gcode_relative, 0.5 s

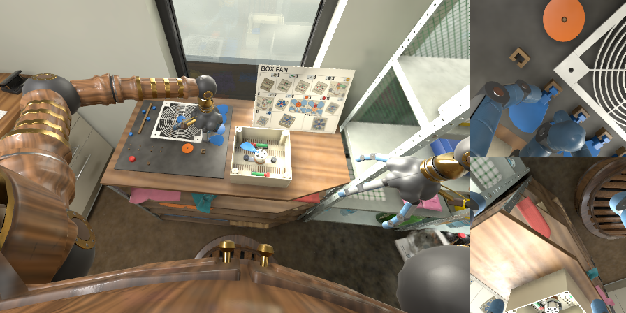R 366 -420 213, 9 15 -99, -25 96 12, 195, tips 0 -110 179, 109 0 179, 0 109 179, -109 0 179. L 640 188 59, 0 9 -100, -1 100 9, 106, tips 0 151 152, 25 0 179, 0 26 114, -25 0 179. Base. Head 6 60. Camera 101 5 820, 49 5 -87, 10 -100 0

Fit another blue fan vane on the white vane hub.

T2 G91 G1 X-0.2 Y-0.1 Z-25.8 A0.0 B0.0 C-0.3 S105.6
